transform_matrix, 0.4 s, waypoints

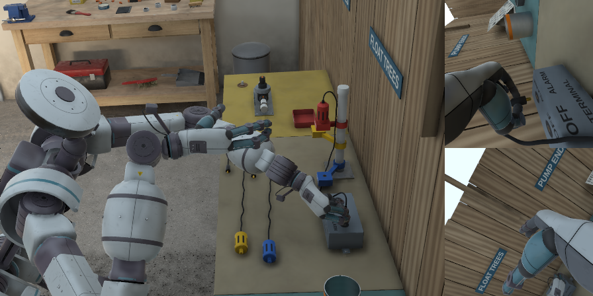R 667 -255 582, 70 72 3, 72 -69 -6, 119, tips 21 -14 152, 30 130 154, 6 130 155. L 999 -92 118, 91 -2 -41, -1 100 -9, 5, tips 23 -39 134, 27 -73 136, 9 -56 78. Base. Camera 598 -1403 1211, 1 85 -53, 100 -6 -7
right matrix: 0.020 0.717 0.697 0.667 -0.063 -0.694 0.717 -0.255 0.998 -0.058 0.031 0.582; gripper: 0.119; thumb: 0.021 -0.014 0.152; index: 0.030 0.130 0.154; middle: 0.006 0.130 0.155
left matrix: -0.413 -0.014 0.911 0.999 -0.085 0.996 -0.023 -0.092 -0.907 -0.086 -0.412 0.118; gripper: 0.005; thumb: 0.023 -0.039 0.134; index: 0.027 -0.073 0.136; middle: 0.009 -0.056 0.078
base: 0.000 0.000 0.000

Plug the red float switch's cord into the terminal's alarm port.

right matrix: 0.020 0.717 0.697 0.667 -0.064 -0.694 0.717 -0.255 0.998 -0.058 0.032 0.582
left matrix: -0.411 -0.013 0.912 0.998 -0.085 0.996 -0.023 -0.093 -0.908 -0.087 -0.411 0.107; gripper: 0.000; thumb: 0.025 -0.049 0.130; index: 0.029 -0.064 0.132; middle: 0.009 -0.056 0.077
